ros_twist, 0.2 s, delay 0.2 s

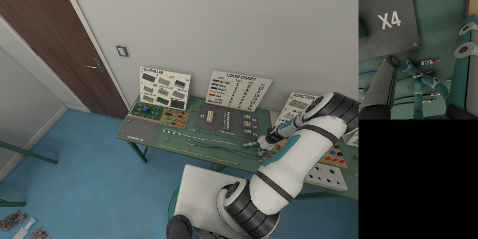R 495 -271 852, 3 -3 -100, -91 -42 -1, 16, tips 0 -17 132, 113 -36 129, 9 11 129, -10 14 133, -113 -37 129. Base. Camera 10 203 1761, 53 14 -83, 25 -97 0

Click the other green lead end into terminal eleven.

twist: {linear: {x: -0.008, y: -0.001, z: 0.010}, angular: {x: 0.00, y: 0.00, z: 0.00}}
gripper: {position: 0.022}
thumb: {thumb_x: 0.000, thumb_y: 0.000, thumb_z: 0.000}
index: {index_x: 0.000, index_y: 0.000, index_z: 0.000}
middle: {middle_x: 0.005, middle_y: 0.008, middle_z: 0.005}
ring: {ring_x: 0.000, ring_y: 0.000, ring_z: 0.000}
little: {little_x: 0.000, little_y: 0.000, little_z: 0.000}
cmd_vel: {linear: {x: 0.000, y: 0.000}, angular: {z: 0.00}}
